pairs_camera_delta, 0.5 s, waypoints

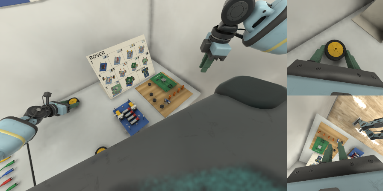R 260 -123 468, 0 59 81, -10 80 -59, 19. L -465 48 700, 20 -22 95, 97 20 -16, 64. Base. Camera 1372, 0 -59 -81

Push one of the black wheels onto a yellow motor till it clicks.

R: position x=+0 y=+0 z=+0 | L: position x=+13 y=-5 z=-17 rotation rx=-4.3 ry=-4.3 rz=-5.0 grip=-10 | base forward=+0 left=+0 turn_left=+0.0
